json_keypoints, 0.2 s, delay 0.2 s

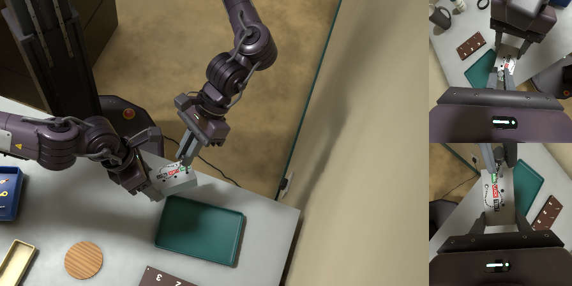R 436 1 914, 34 34 -88, 93 -22 28, 60. L 441 77 983, 21 -58 -79, -96 2 -27, 13. Base. Camera 757 -169 1898, -30 31 -90, 56 82 10
{"right": {"points": [394.7, -39.4, 1019.6, 398.3, 10.0, 903.2, 472.9, -7.9, 925.3]}, "left": {"points": [415.8, 146.3, 1077.3, 425.8, 77.4, 978.2, 457.1, 76.8, 987.1]}, "base": [0.0, 0.0, 0.000]}

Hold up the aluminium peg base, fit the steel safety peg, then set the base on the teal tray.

{"right": {"points": [394.0, -40.4, 1020.8, 402.6, 8.7, 906.2, 467.8, -7.1, 925.6]}, "left": {"points": [416.4, 145.6, 1075.6, 432.6, 76.8, 978.0, 452.0, 76.4, 983.6]}, "base": [0.0, 0.2, 0.000]}
